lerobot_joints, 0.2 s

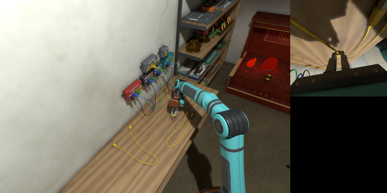R joints 33 22 92 26 100 -144, 677 -285 43, -21 64 -74, -95 -31 1, 14. Camera 213 449 1037, 52 -51 -68, -73 -68 -6
{"j1.pos": 32.9, "j2.pos": 22.2, "j3.pos": 91.7, "j4.pos": 25.5, "j5.pos": 100.2, "j6.pos": -144.0, "grip.pos": 13}

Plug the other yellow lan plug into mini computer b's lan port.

{"j1.pos": 34.2, "j2.pos": 19.6, "j3.pos": 87.6, "j4.pos": 25.8, "j5.pos": 98.0, "j6.pos": -134.7, "grip.pos": 0}
